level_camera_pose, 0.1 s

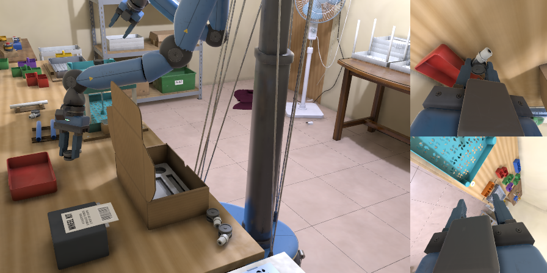R -353 281 1658, -58 76 29, -79 -62 5, 60. L -412 565 1082, -12 96 -26, 96 4 -29, 33. Base. Camera 617, 1 42 91, 100 -2 0
R412570664442576529421438505060 L397641521488596474596504471033 B500500500

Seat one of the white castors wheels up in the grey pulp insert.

L399641522493596472600507500024
